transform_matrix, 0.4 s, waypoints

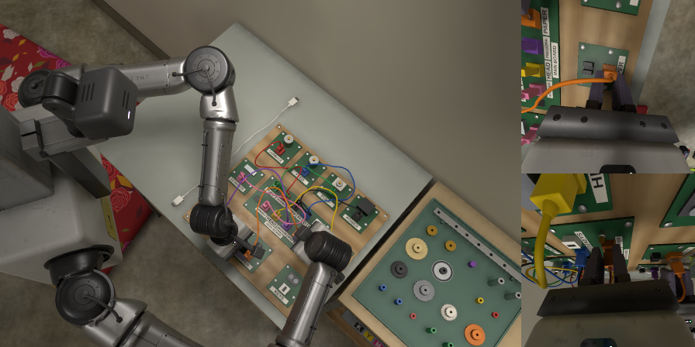R 519 -211 55, -11 42 -90, -87 -48 -12, 17. L 363 -191 56, 30 -32 -90, -87 -48 -12, 17. Base. Camera 329 -403 1185, 12 33 -94, 95 -31 1
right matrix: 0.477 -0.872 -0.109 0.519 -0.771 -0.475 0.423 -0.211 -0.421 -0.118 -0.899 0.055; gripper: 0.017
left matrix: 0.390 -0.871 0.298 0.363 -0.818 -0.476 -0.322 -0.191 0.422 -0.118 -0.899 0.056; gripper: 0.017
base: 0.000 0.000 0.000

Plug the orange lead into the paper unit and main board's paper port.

right matrix: 0.435 -0.878 -0.197 0.522 -0.796 -0.478 0.372 -0.209 -0.421 -0.005 -0.907 0.050; gripper: 0.000
left matrix: 0.432 -0.878 0.207 0.366 -0.796 -0.479 -0.370 -0.189 0.424 -0.005 -0.906 0.052; gripper: 0.000
